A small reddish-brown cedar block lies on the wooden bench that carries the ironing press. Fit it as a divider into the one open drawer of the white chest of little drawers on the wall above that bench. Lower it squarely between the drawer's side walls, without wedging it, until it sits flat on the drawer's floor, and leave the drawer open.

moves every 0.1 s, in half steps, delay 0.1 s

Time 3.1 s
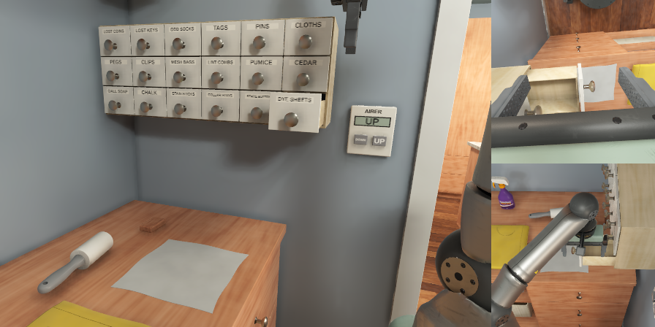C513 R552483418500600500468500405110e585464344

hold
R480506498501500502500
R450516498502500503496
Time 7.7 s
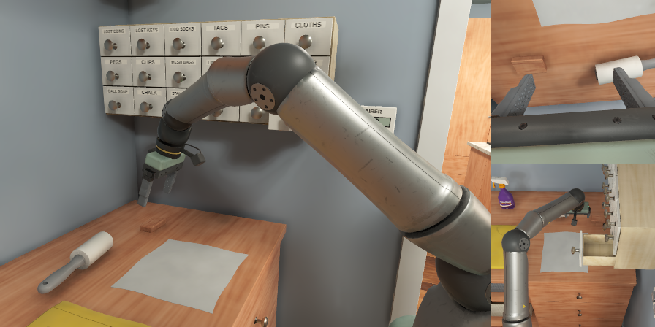C513 R443574446468594511467500405097e513499367

R483560564501502506500
R483560574503502508500
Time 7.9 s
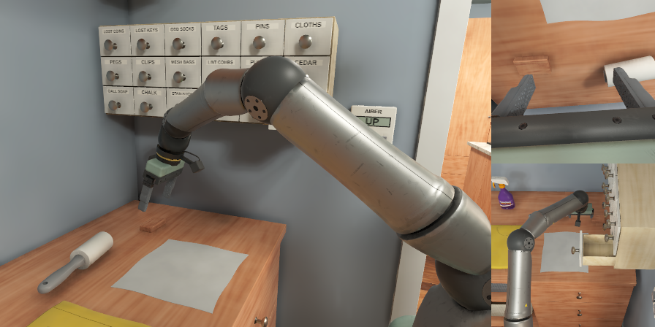C513 R441580452467594512467500406097e512503371

R484556585501500506500
R487550586501500506500
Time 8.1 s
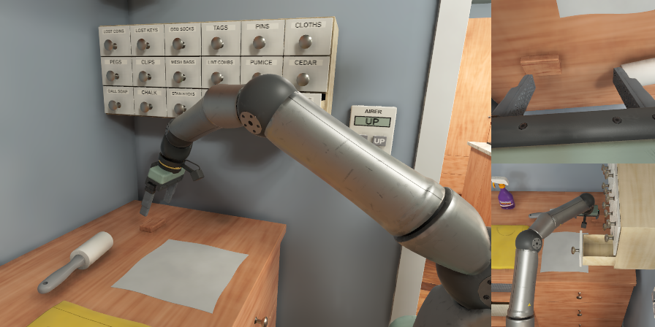C513 R439587460465593513467500406097e510509378

R492536574501500506500
R493524556
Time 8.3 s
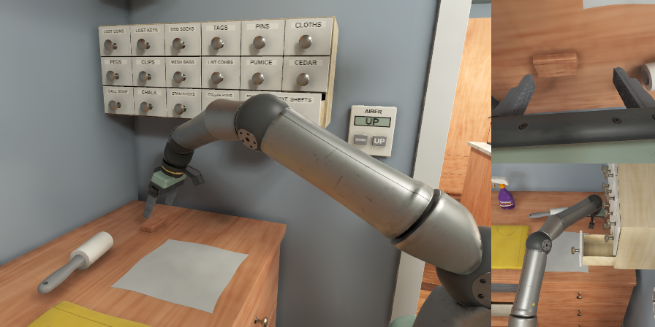C513 R438592470463592513466500406097e509517387

R497512533502500503500
hold
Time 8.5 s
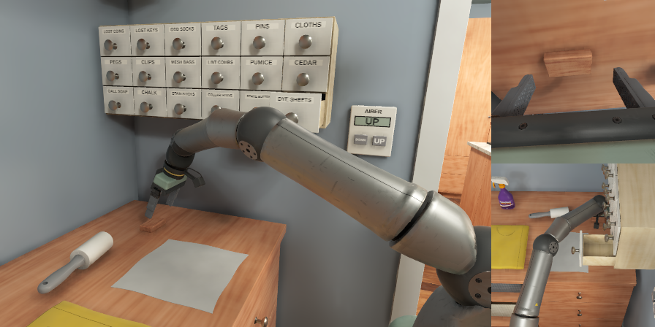C513 R437594475462592513467500406097e509522393

hold
hold
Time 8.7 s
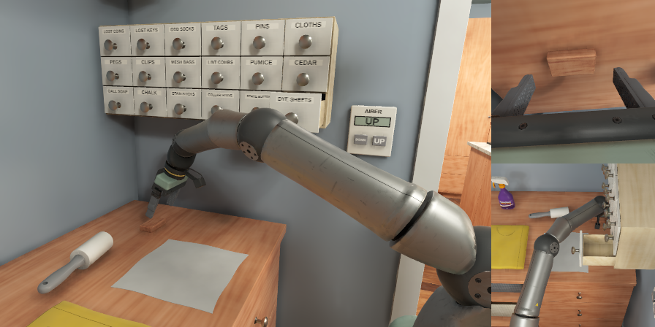C513 R437594475461591514467500406097e510523394

R489520505
R480540510
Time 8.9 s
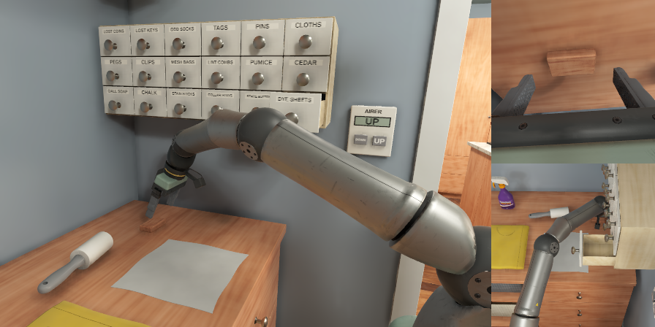C513 R437594476461591514467500406097e510523394

R477552512
R478548509500500500500
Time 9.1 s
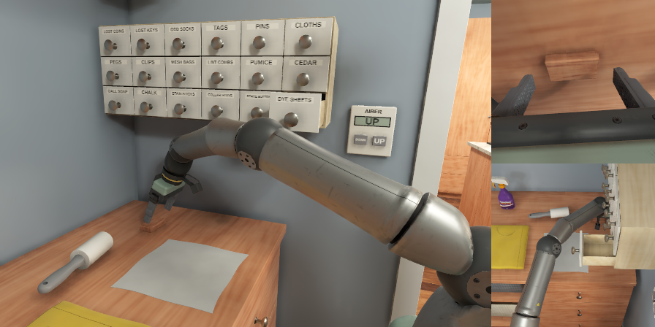C513 R434600477462591514467500406097e509527396

R482540509
R487530506
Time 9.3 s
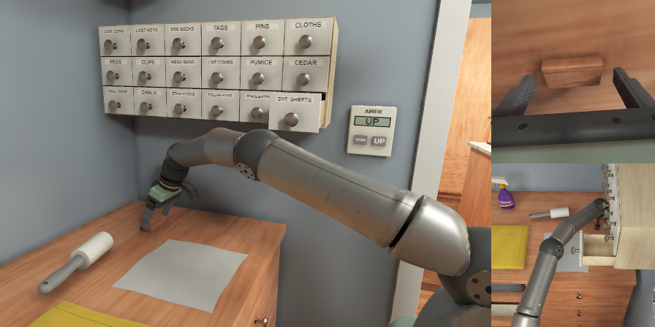C513 R432605478462591513467500406097e508533399

R494514501
hold
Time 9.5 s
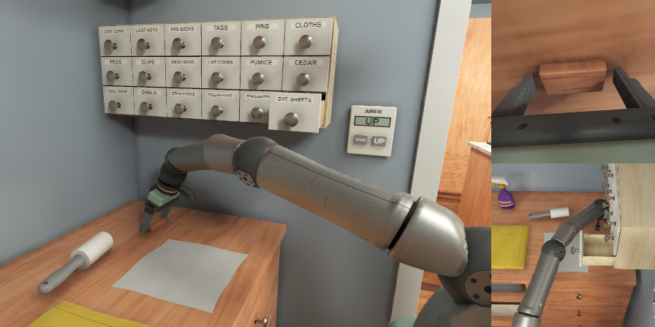C513 R431608478462591513467500406097e508537400

hold
R500498500500500500460
R500500500500500500460
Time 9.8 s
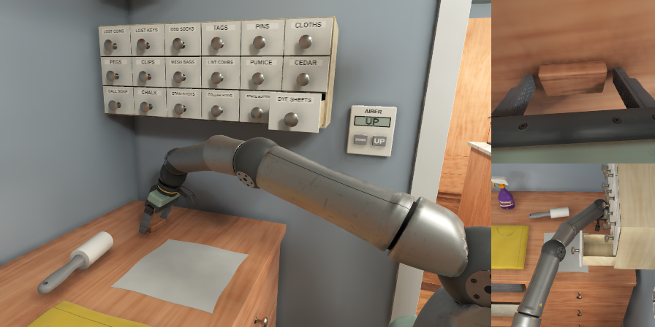C513 R431608478462591514467500406097e508538400

R500500500500500500460
R500500500500500500490
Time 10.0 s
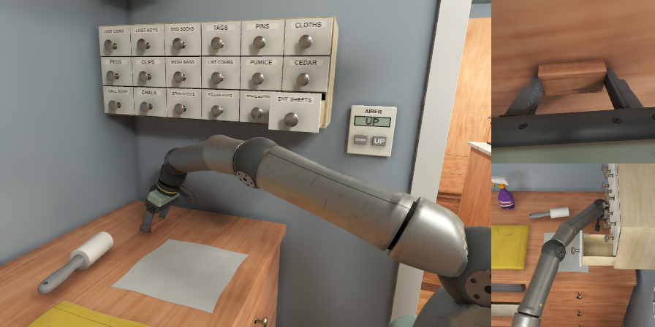C513 R431608478462591514467500406074e508538400

R500500500500500500490
R500500500500500500490
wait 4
R513478487500494500500e496468482
R528462473500488500500
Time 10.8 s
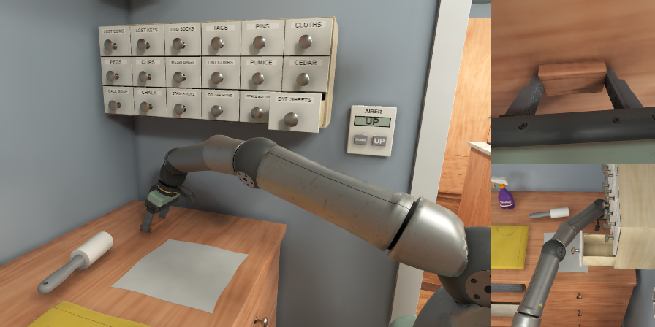C513 R431608478462591514467500406074e508538400

R534474464500480500500
R536504466499474498500
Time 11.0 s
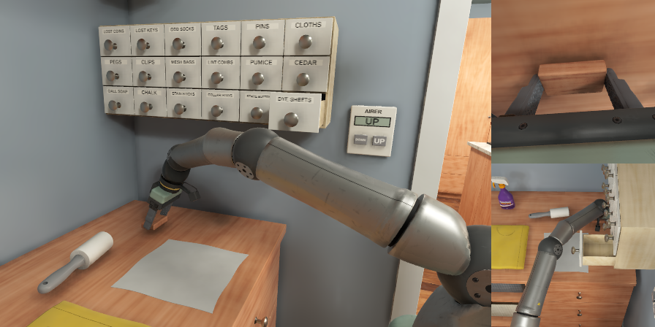C513 R434604475461591512471500404074e508530396

R521524477499482498500
R508528490500494500500
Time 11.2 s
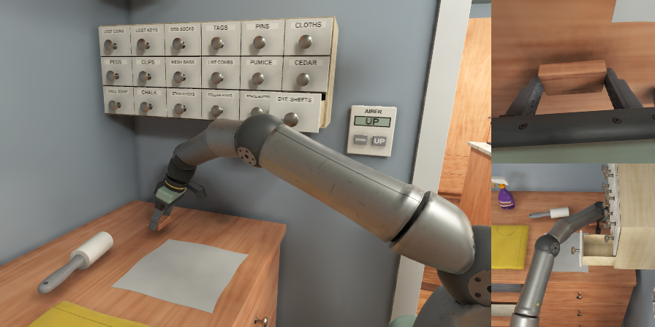C513 R438604472460591508480500402074e509525395

R502522499
hold
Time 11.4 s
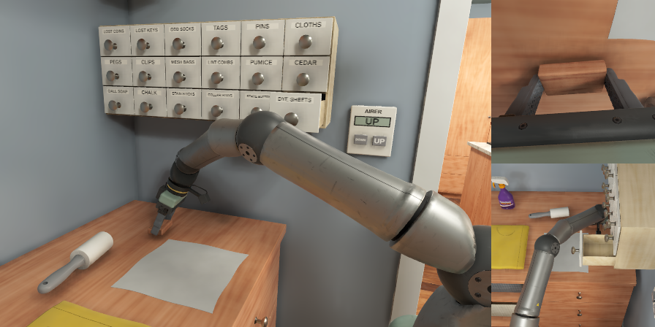C513 R439607471460591507483500401074e509525395

hold
hold
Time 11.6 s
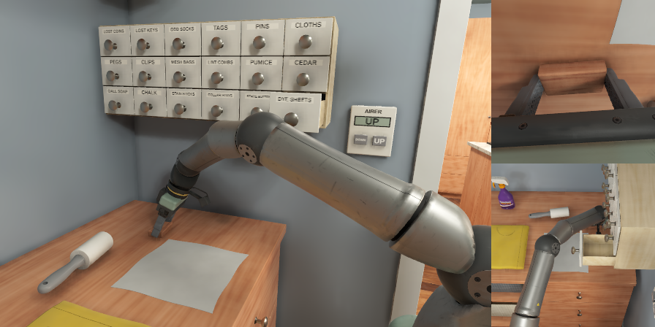C513 R439608471460591507483500401074e509525395

R500500500500500500522
hold
hold
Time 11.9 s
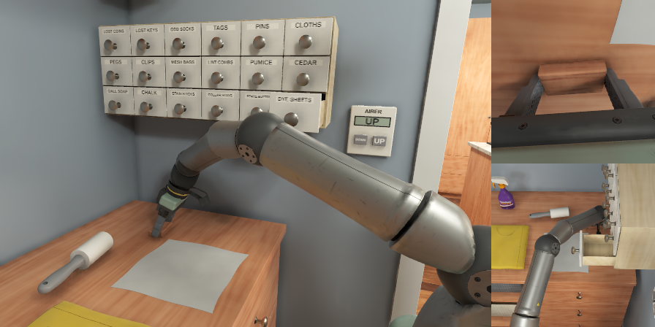C513 R439608471460591507483500401082e509525395

hold
R500496500
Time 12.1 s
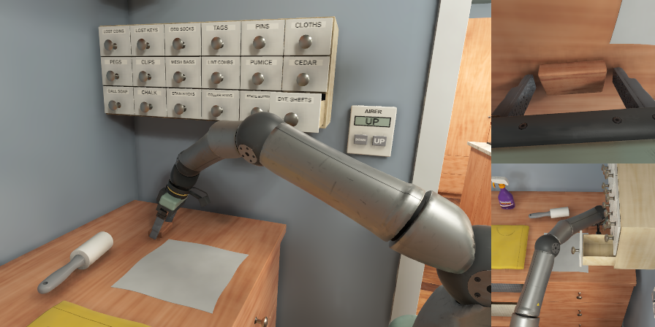C513 R439608471460591507483500401096e509525395

R503470498
R506446499500502500500
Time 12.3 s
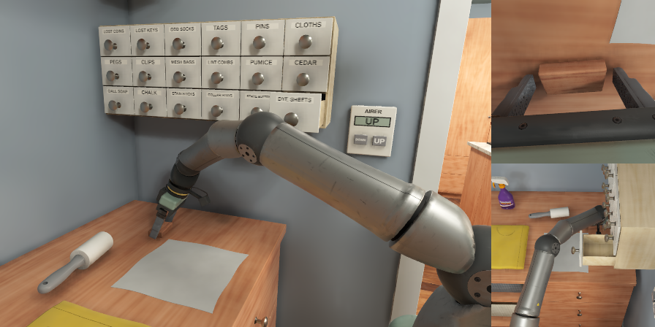C513 R439607471460591507483500401096e509525395

R505448497500514500497
R502468496500526500500
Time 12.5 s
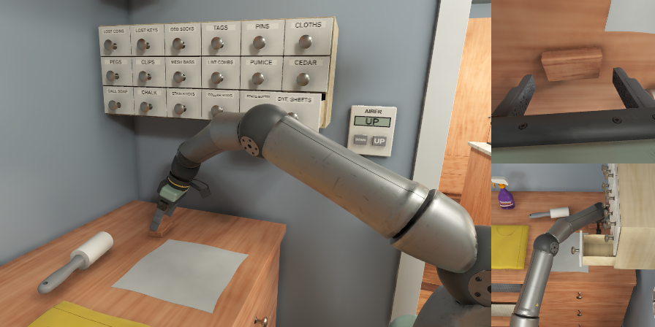C513 R440600470460591508481500402096e510521394

R498484497500532500500
R497494495500536500497e480500463
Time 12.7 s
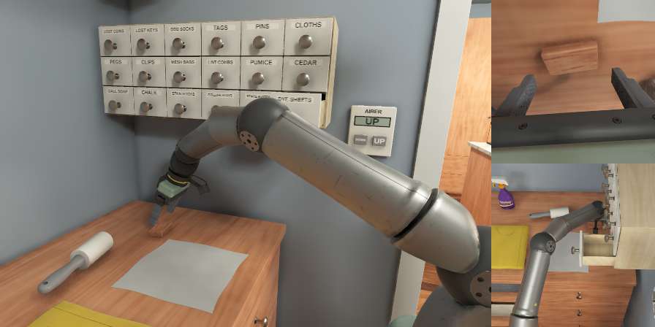C513 R440597470461591512470500405093e510518391

R495498496500536500500
R495498496502536499500
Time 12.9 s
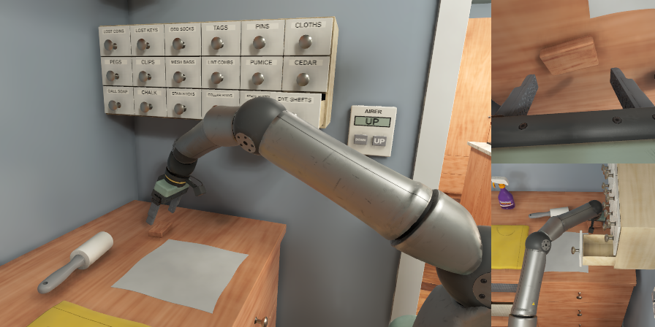C513 R439597469463591517457500410090e508518387

R498498497500536500500
R497498495500534500496
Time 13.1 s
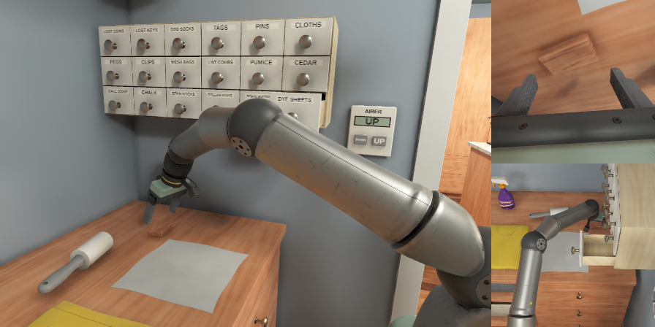C513 R439597469466591523445500417090e506518383

R497498495499534498500
R497500495499536498500
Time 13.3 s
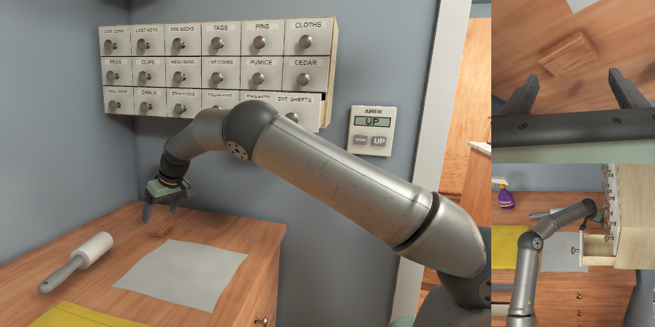C513 R439596468469591527434500425086e504519380

R497498495502536499500
R497498495502534499495
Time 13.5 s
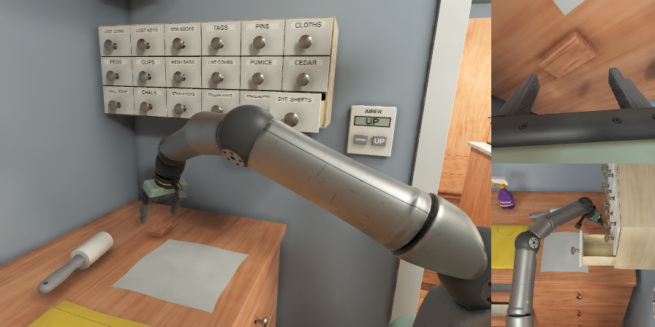C513 R438596468474592530424500435086e502521377

R496498493500534500500
R499498494500536500500
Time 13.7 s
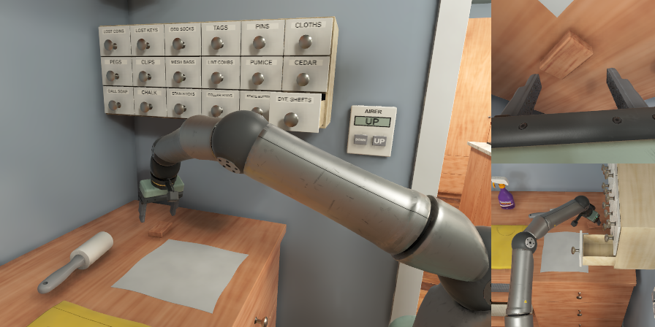C513 R438596467478591534416500445081e500523374

R499498494500536500500
R497498495500534500496
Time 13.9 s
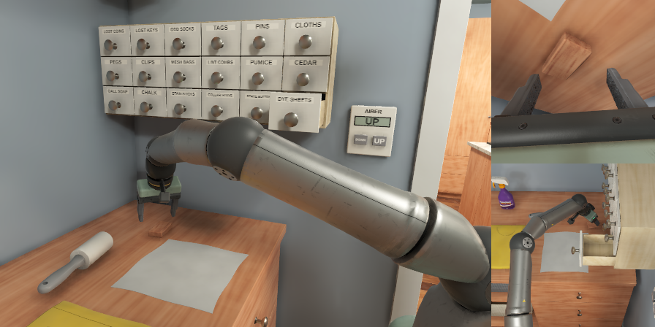C513 R438596466483591537409500458081e499525372

R499498494500534500500
R497498492500536500500
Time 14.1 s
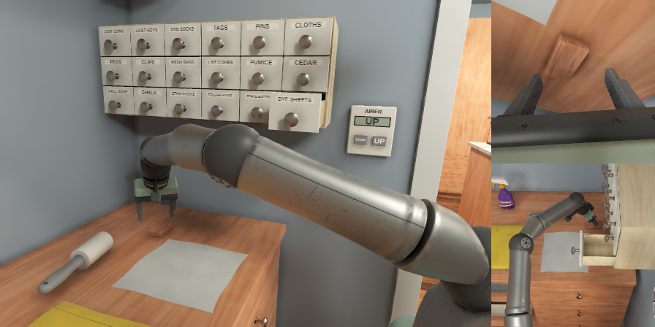C513 R437595466488591539405500470077e497528371

R497498492500536500500e488534496
R499500494500534500496
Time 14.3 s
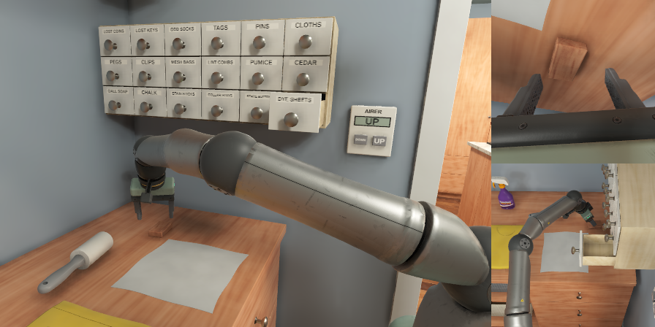C513 R437595465493591540401500484077e496531370

R497498492500534500500
R499498494500534500500
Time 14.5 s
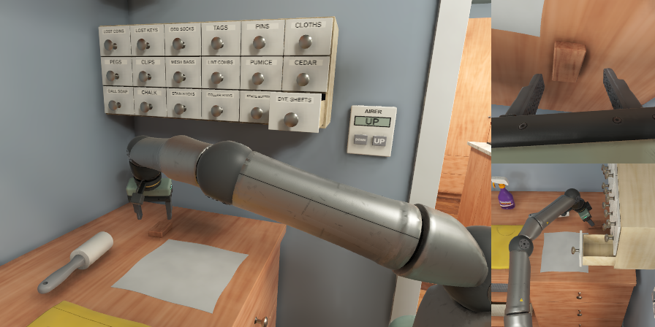C513 R437595464499591540400500497073e495535370

R499498494500528500500
R500498496500522500500
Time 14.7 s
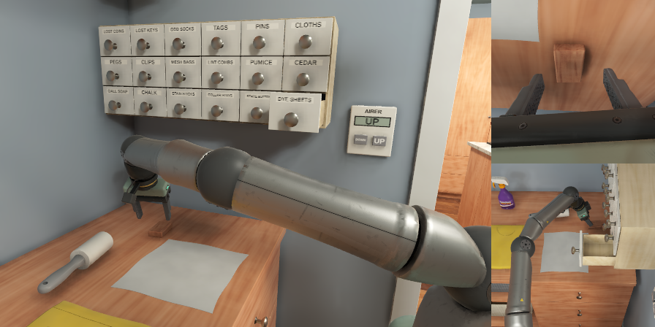C513 R437595463504591540400500509073e495537371

hold
hold
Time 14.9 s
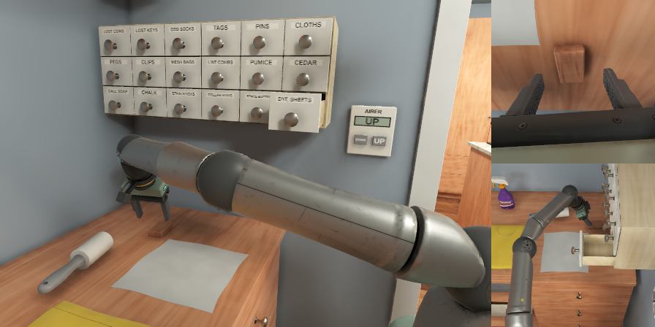C513 R437595463507591540401500517073e495539373

R500500500500500500500
hold
R501504502
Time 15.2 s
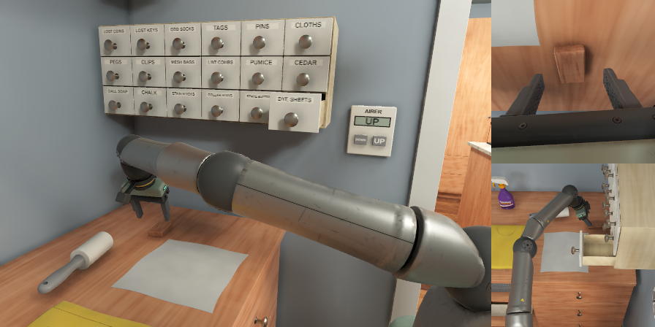C513 R437595463507591540401500517073e495539373

R503518508
R506536517500502500500
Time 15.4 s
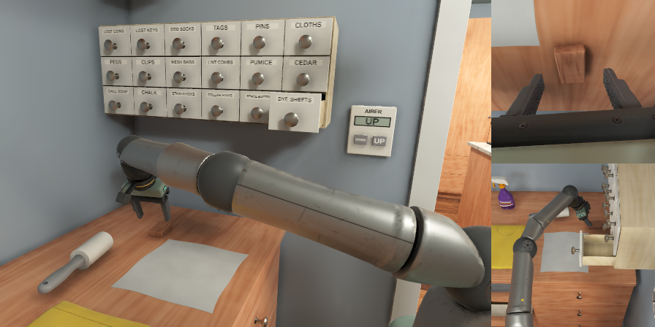C513 R437595463507591540401500517073e495539373

R507546522
R507546522500502500500
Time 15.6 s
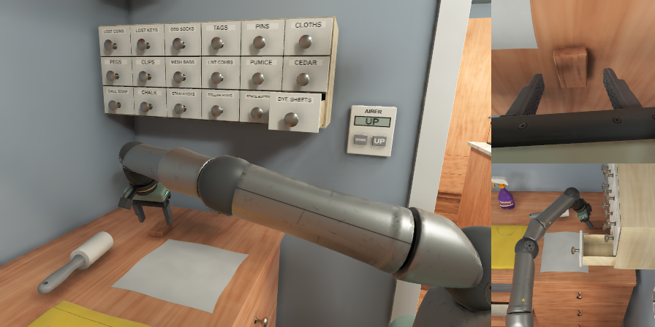C513 R438600466507591540402500518073e495541375

R506536517
R505526511
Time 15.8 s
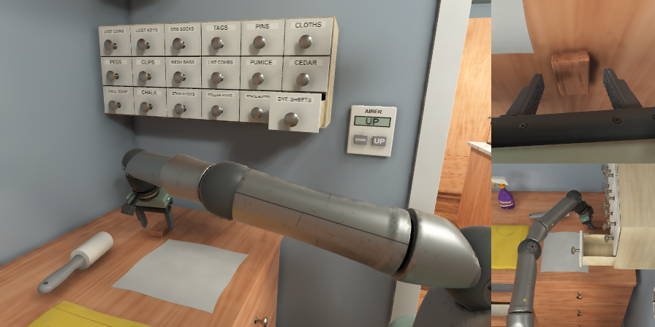C513 R438605468508591540402500518073e495544377

R501512506
R499504503
